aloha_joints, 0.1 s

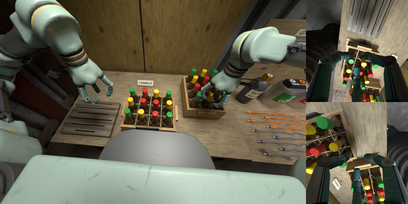R joints 102 54 -93 125 135 -111 -29, 398 -245 250, 0 0 -100, -71 71 0, 41, tips 0 -29 147, 25 14 146, -25 14 146. L joints 90 52 -62 134 -125 142 74, 341 236 310, 0 0 -100, 71 70 0, 40, tips 0 28 147, 24 -14 146, -24 -14 147. Torso joints 385. Base. Camera 97 5 628, 57 4 -82, 7 -100 0
[1.572, 0.914, -1.083, 2.331, -2.189, 2.476, 1.292, 0.28, 0.000, 0.028, 0.147, 0.024, -0.014, 0.146, -0.024, -0.014, 0.147, 1.783, 0.950, -1.630, 2.178, 2.365, -1.942, -0.500, 0.29, 0.000, -0.029, 0.147, 0.025, 0.014, 0.146, -0.025, 0.014, 0.146, 0.385, 0.000, 0.000, 0.000]

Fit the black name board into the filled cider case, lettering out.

done
